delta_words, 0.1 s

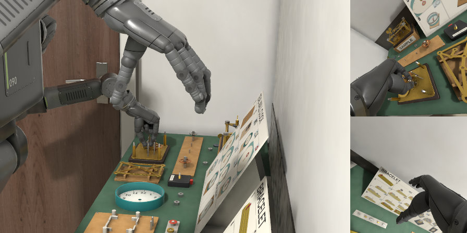R -19 186 715, 0 100 0, 99 0 -13, 96, tips 15 -12 123, 21 106 124, 4 106 125, -13 107 122, -28 104 102. L -75 569 1626, 4 99 10, -99 5 -10, 0, tips 15 -37 124, 16 -55 126, 7 -44 65, -10 -42 58, -22 -41 52. Base. Camera 621, 1 28 96, 100 -2 0

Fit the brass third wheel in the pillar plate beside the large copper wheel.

R right 0 tipaway 0t500500500 L near 1 ccw 5t502493498i501507498m500500501r500500501l500500500 B500500500
